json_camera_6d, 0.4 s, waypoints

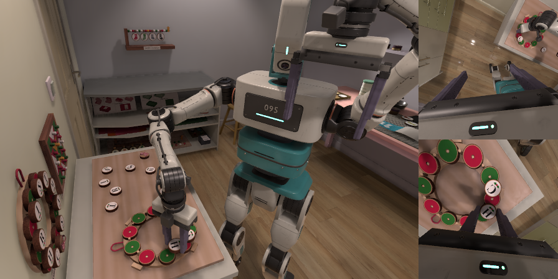R -106 331 776, -4 87 49, 87 27 -41, 48. L 230 -36 504, -4 87 49, -82 -31 48, 128. Base. Camera 745, 4 -87 -49
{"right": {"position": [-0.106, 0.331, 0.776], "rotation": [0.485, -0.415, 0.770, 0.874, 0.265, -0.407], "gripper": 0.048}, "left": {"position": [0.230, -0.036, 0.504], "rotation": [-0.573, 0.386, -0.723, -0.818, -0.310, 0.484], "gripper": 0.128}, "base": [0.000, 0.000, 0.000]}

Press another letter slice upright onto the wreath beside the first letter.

{"right": {"position": [-0.104, 0.340, 0.781], "rotation": [0.482, -0.413, 0.773, 0.875, 0.262, -0.406], "gripper": 0.038}, "left": {"position": [0.231, -0.037, 0.504], "rotation": [-0.573, 0.386, -0.723, -0.819, -0.310, 0.484], "gripper": 0.128}, "base": [0.000, 0.000, 0.000]}
